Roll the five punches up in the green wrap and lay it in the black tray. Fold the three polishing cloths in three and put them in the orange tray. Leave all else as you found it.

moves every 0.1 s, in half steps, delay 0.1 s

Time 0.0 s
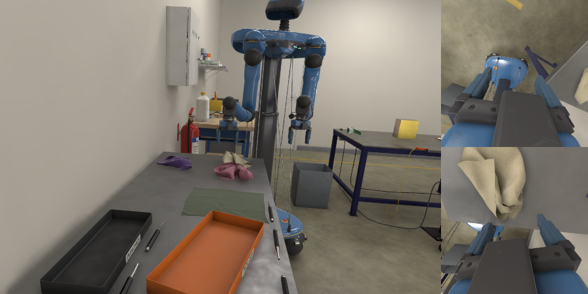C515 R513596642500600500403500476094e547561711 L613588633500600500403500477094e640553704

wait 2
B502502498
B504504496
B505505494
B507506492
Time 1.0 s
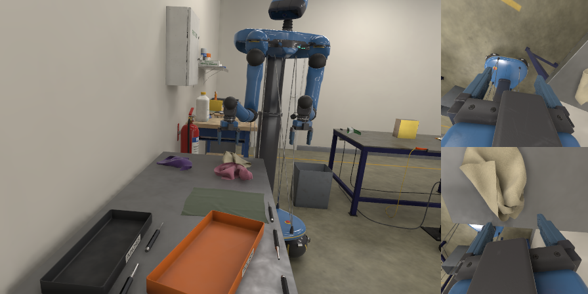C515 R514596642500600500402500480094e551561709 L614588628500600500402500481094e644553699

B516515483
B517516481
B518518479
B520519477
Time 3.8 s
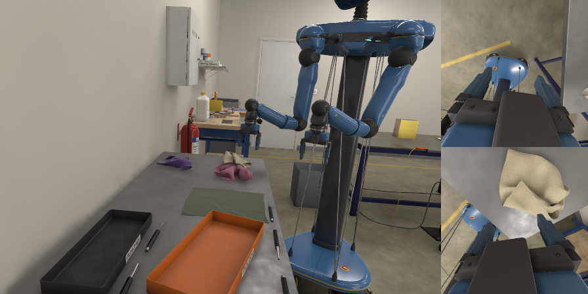C515 R543596624500600500416500554094e615561649 L605588545500600500416500554094e676553578

B544540451
B544540451
B544541451
B544540451
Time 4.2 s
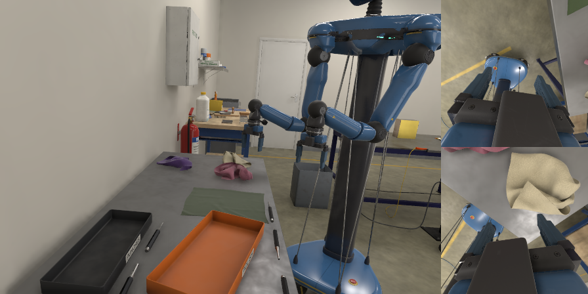C515 R546596618500600500425500566094e621561632 L596588531500600500425500566094e671553553

B544540451
B544540451
B544540452
B543539452
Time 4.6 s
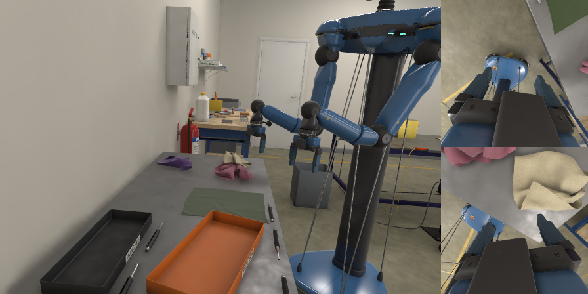C515 R549596612500600500435500576094e625561614 L585588518500600500435500576094e662553528

B542539452
B542538453
B542538454
B541538455
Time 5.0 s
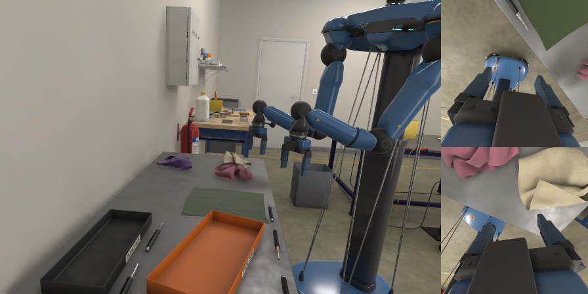C515 R550596604500600500449500586094e626561592 L571588506500600500449500586094e647553501

B540537455
B539536456
B538535457
B538535457
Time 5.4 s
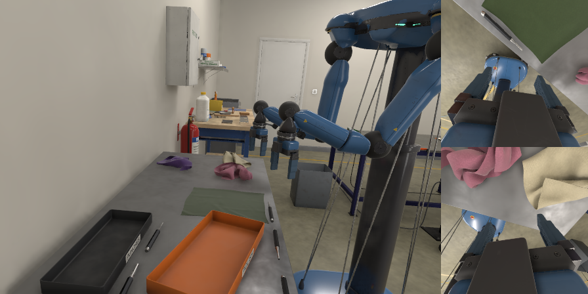C515 R551596599500600500459500591094e624561580 L559588498500600500459500591094e636553487

B537534459
B536533460
B534532461
B533531463
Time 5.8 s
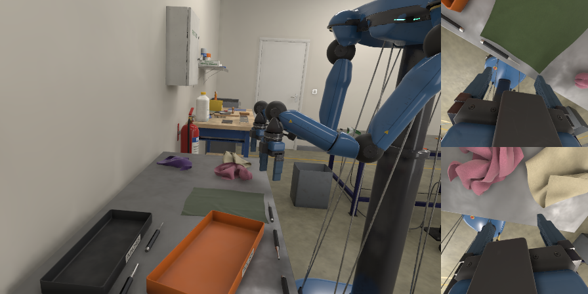C515 R550596593500600500471500596094e621561565 L546588493500600500471500596094e621553471

B532530464
B531529465
B530528466
B528527468
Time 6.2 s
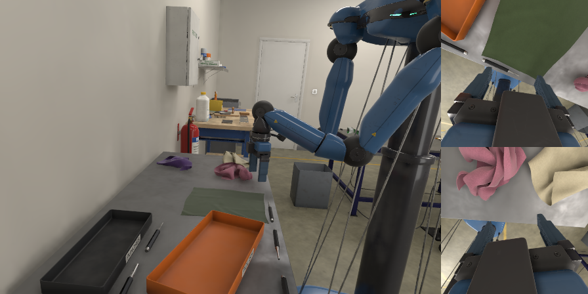C515 R550596588500600500482500598094e617561552 L534588489500600500482500598094e606553459

B527526469
B526524471
B524523473
B522521475
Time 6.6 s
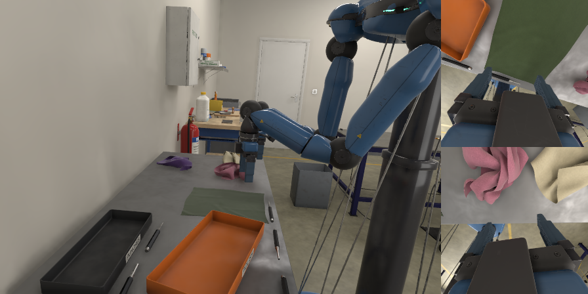C515 R549596584500600500491500600094e612561542 L524588487500600500491500600094e592553450

B521520476
B520519477
B518517479
B516515482
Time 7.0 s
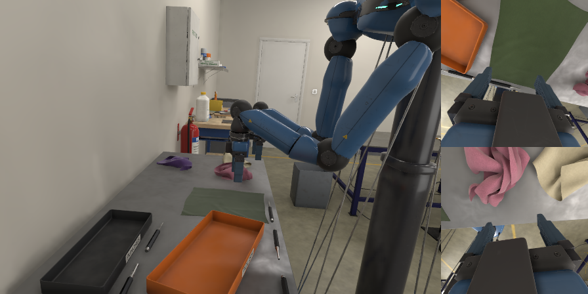C515 R548596581500600500498500600094e607561534 L516588486500600500498500600094e581553444

B514514484
R501500501 B513513485
B511511487
B510509489
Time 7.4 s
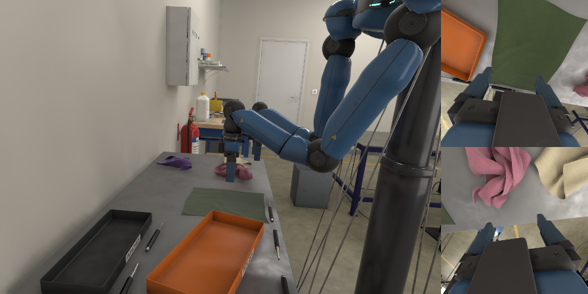C515 R547596579500600500503500600094e603561528 L510588485500600500504500600094e571553440

B508508491
B506506493
B504505495
B503503497
